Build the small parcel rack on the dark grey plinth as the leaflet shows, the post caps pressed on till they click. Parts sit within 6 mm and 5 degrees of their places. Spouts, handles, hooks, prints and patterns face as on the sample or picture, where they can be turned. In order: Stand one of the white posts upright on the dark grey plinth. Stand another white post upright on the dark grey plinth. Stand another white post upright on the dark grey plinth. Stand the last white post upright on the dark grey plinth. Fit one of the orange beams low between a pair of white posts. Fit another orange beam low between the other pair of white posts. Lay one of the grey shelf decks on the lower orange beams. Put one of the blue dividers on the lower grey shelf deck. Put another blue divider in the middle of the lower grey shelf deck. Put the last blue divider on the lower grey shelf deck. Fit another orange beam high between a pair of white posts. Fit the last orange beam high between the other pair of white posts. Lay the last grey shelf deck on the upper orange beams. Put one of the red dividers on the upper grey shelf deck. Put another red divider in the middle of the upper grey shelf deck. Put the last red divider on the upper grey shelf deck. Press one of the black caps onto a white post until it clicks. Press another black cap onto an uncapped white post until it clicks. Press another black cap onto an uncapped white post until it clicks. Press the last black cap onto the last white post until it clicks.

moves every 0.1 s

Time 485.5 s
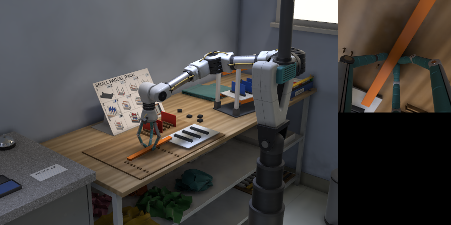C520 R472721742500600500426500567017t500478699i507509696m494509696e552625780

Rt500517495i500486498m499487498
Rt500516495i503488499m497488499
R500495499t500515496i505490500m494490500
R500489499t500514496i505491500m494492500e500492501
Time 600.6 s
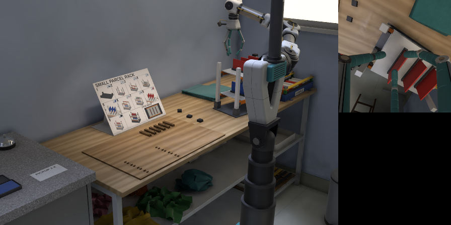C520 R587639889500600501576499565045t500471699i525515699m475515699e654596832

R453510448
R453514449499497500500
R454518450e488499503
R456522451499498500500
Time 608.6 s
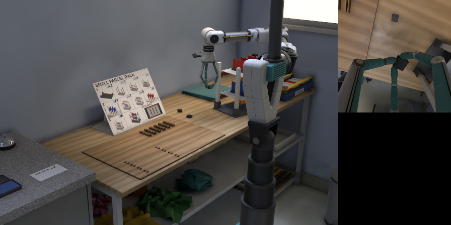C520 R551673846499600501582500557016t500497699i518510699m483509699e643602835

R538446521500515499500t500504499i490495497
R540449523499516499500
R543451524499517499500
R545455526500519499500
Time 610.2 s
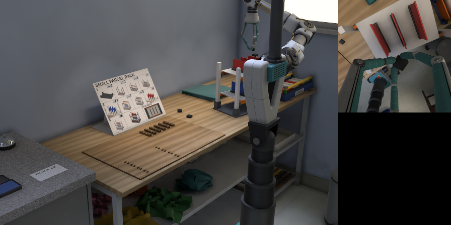C520 R616629887499600499595500467016t500497699i518510699m483509699e672595824

R557491533501524499500e504491495
R557493533501524499500
R557497533501523499500
R557502533501523499500e491501506
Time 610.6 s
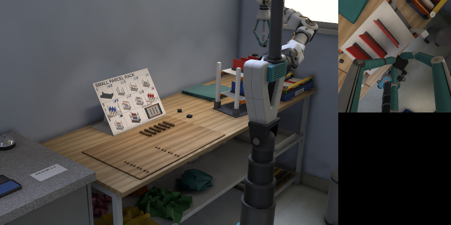C520 R636627899499600500582500442016t500497699i518510699m483509699e673592823

R556507532501523499500e488502507
R549515527500521499500
R539522521500517499500
R525524513501510499500
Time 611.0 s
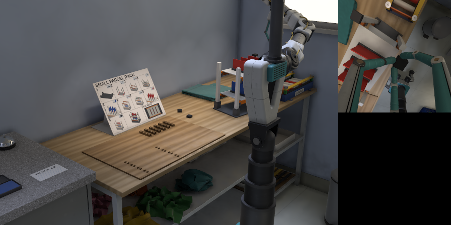C520 R653631909499600499565500424016t500497699i518510699m483509699e670593824

R513522505501505499500
R505516500
hold
hold
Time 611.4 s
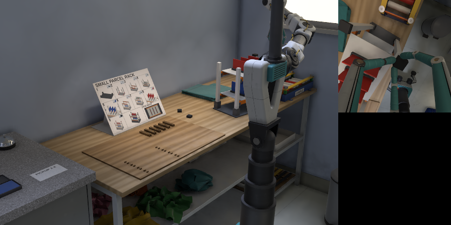C520 R656638911500600500562500421016t500497699i518510699m483509699e671596824

hold
R498504496
R498510496
R498519495500501500500
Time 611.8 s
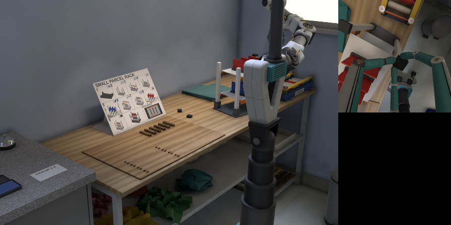C520 R656639911500600500562500421016t500497699i518510699m483509699e672597824

R498524495
R498524495
R499521496
R499515497
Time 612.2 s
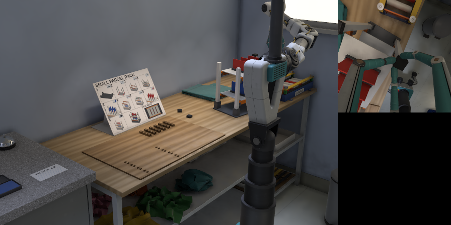C520 R655647911500600500561500421016t500497699i518510699m483509699e675602823

R500511497
R500507497
R500506497
R500505498
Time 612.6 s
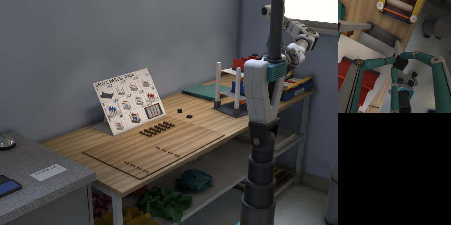C520 R655651910500600500561500421016t500497699i519509699m483509699e676604823

R500504498t500504499i489497497m510496497
hold
R500502497
hold
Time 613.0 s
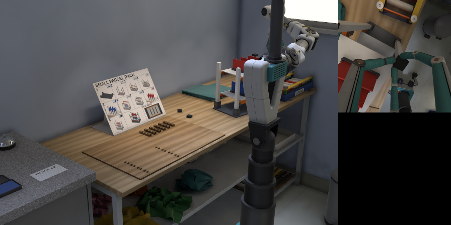C520 R655652911500600500561500421016t500497699i518510699m483509699e676604823

hold
R500499498
hold
hold
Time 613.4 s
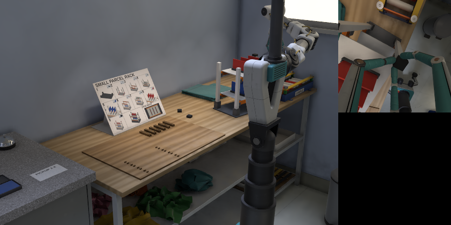C520 R655652911500600500561500421016t500497699i518510699m483509699e676604823

hold
R500498497
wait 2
R500499498
hold
Rt500502499i495499499m505498499
Rt500499500i501500500m500500501
Ri501500500m499500500
Rt500498500i501501500m499501500
Rt500498500i501501500m498501499
Rt500496500i503502500m497502500
